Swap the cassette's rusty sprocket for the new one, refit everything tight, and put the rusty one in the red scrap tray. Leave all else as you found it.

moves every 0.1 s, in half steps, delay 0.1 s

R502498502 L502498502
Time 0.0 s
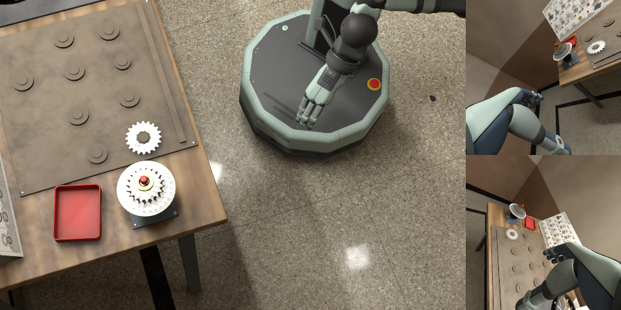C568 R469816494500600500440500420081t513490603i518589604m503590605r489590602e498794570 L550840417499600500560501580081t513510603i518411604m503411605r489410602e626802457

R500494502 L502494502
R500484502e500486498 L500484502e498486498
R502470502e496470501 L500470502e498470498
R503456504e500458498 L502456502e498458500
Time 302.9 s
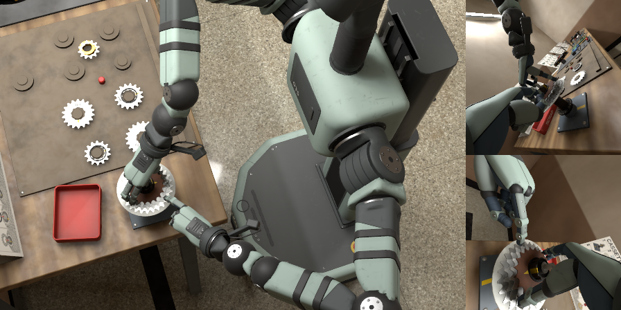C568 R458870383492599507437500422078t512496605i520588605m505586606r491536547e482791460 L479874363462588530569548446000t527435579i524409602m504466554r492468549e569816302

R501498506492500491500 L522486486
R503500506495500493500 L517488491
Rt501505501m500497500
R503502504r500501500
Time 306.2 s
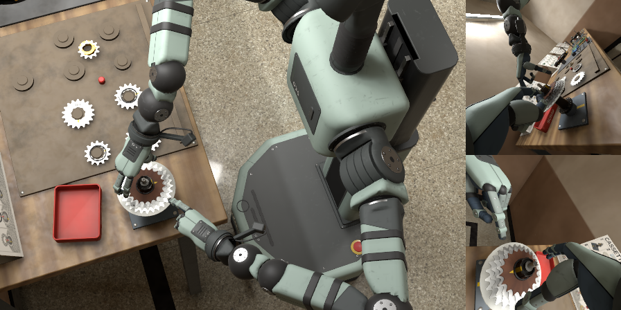C568 R455863385500600500439500421081t513489603i520589604m505590605r492534555e481790468 L481872361462588530569548446000t527435579i524408602m504466554r492468549e575818302

hold
hold
hold
hold
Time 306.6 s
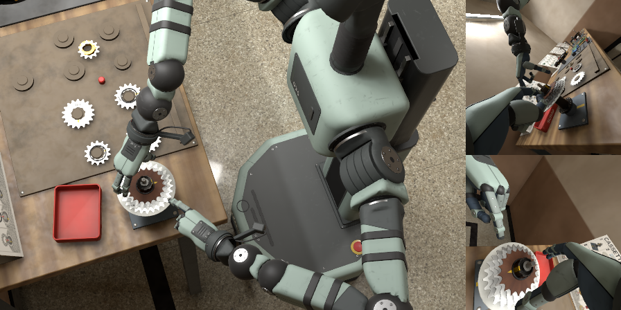C568 R455863385500600500439500421081t513489603i520589604m505590605r492534555e481790468 L482872361462588530569548446000t527435579i524408602m504466554r492468549e575818302

hold
Ri499500500m499493501
Ri496500500m499474496
Ri494500500m499455478
Ri494500500m500456460
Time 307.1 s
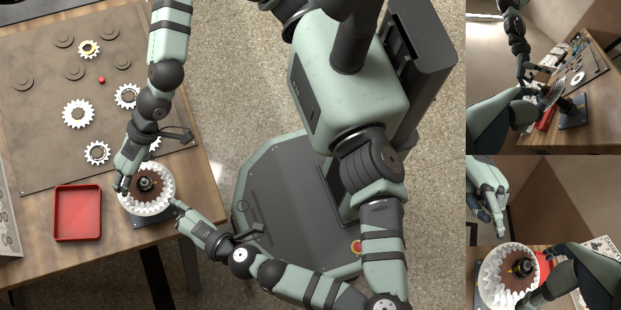C568 R455863385500600500439500421079t513489603i518589604m504573604r492534555e481790468 L482872361462588530569548446000t527435579i524408602m504466554r492468549e575818302

Rm501473463
Rm501491478
hold
Rm500500498
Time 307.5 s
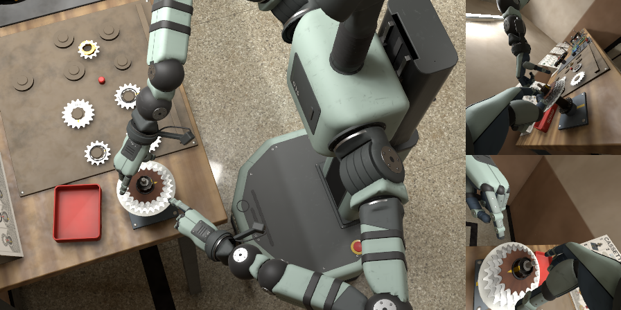C568 R455863385500600500439500421061t513489603i513589604m505537564r492534555e481790468 L482872361462588530569548446000t527435579i524408602m504466554r492468549e575818302

R501500504t500502501i500493502m500500499
R497504507t500505501i500489498
R491506509t500508501i500487494
R489508510t500510497i500489489
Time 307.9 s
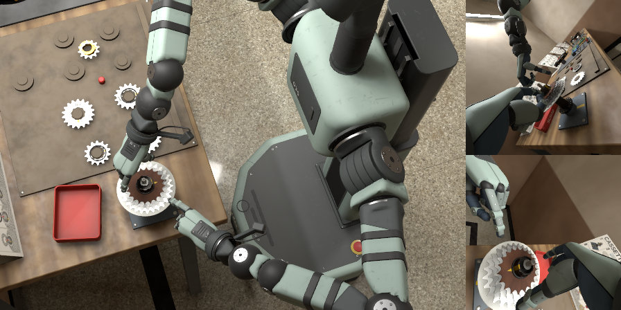C568 R454864386500600500439500421052t513493604i513577603m505537563r492534555e480790469 L482872361462588530569548446000t527435579i524408602m504466554r492468549e575818302

R492508511t500510494i500493490
R492508511i500497494
R491508509i500498496
R491508509t501498492
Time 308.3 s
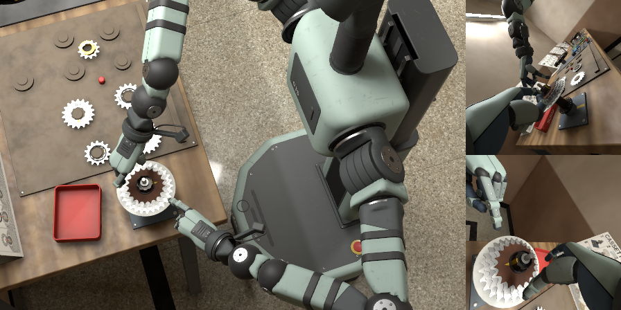C568 R452866387500600500439500421035t513506605i513570593m505537563r492534555e479792470 L482872361462588530569548446000t527435579i524408602m504466554r492468549e575818302

R491506509t499501488
hold
R501500504t500504494
Rt500500501i500498500
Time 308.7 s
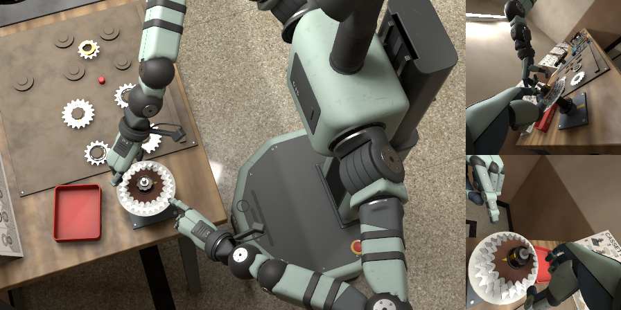C568 R451867388500600500439500421032t513508592i513569591m505537563r492534555e479792471 L482872361462588530569548446000t527435579i524408602m504466554r492468549e575818302

Rt500501499i500500501
Rt500502498i500501500
Rt500502497i500501500
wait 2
R501500504 L501502504
R500508502 L493512509
R502516502 L486522514
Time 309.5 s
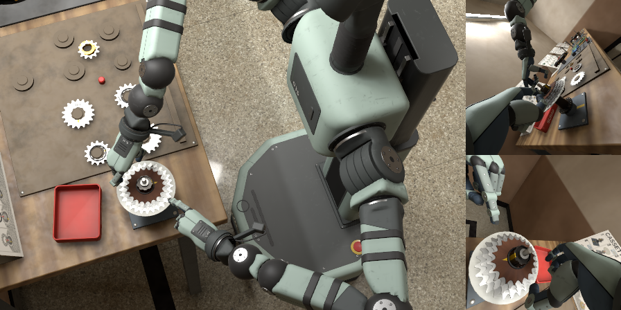C568 R451867388500600500439500421031t513509591i513569591m505537563r492534555e479793471 L481872361462588530569548446000t527435579i524408602m504466554r492468549e573817302

R502520502 L488524512
R502520502 L493518509
R504516501 L497508507
R505510503 L501500504
